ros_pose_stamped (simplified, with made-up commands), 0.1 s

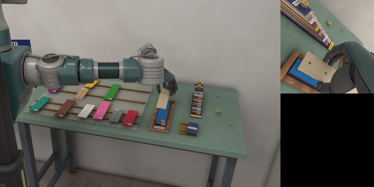R 413 -599 91, -3 1 -100, -18 -98 -1, 42, tips 15 17 125, 24 74 125, 6 75 126, -10 41 62, -21 39 57. Base. Camera -862 -474 768, 88 0 -48, 2 -100 4
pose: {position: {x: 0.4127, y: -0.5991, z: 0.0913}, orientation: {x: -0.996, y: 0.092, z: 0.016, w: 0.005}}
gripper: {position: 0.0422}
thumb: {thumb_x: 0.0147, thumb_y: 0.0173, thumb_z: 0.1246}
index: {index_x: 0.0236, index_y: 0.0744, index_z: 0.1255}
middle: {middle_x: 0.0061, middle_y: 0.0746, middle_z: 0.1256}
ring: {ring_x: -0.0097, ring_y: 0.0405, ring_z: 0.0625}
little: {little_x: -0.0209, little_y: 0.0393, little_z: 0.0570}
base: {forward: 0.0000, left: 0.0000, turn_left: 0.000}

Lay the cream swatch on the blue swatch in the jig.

pose: {position: {x: 0.4137, y: -0.6048, z: 0.0843}, orientation: {x: -0.996, y: 0.092, z: 0.016, w: 0.003}}
gripper: {position: 0.0274}
thumb: {thumb_x: 0.0148, thumb_y: 0.0211, thumb_z: 0.1243}
index: {index_x: 0.0231, index_y: 0.0723, index_z: 0.1248}
middle: {middle_x: 0.0058, middle_y: 0.0734, middle_z: 0.1248}
ring: {ring_x: -0.0098, ring_y: 0.0406, ring_z: 0.0629}
little: {little_x: -0.0207, little_y: 0.0393, little_z: 0.0575}
base: {forward: 0.0000, left: -0.0002, turn_left: 0.000}
